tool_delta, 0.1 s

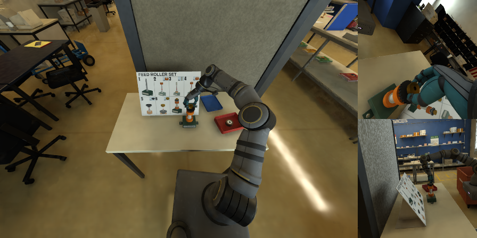R 70 514 494, 0 100 0, -96 0 -29, 21, tips 12 22 104, 20 56 105, 5 54 104. Base. Camera 1510, 0 79 61, 100 0 0

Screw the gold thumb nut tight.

R501500500500500548485t502519494i499491497m500493497 B500500500
